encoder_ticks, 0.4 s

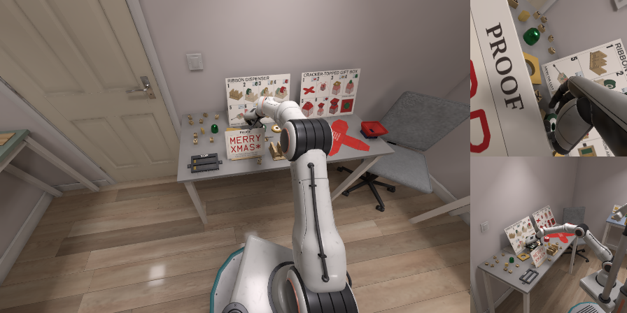R joints -22 50 68 4 28 -59, 815 316 35, 28 -25 -92, 53 85 -7, 19, tips 24 38 155, 24 95 157, 9 62 106, -14 57 93, -30 55 85. Torso joints 460. Base. Camera 15 183 721, 60 21 -77, 33 -95 0
1794,2614,2817,2089,2369,1374,19,24,38,155,24,95,157,9,62,106,-14,57,93,-30,55,85,460,0,0,2048

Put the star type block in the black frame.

1794,2617,2817,2095,2366,1373,19,24,39,156,24,95,157,9,62,106,-14,57,93,-30,55,84,460,0,0,2048
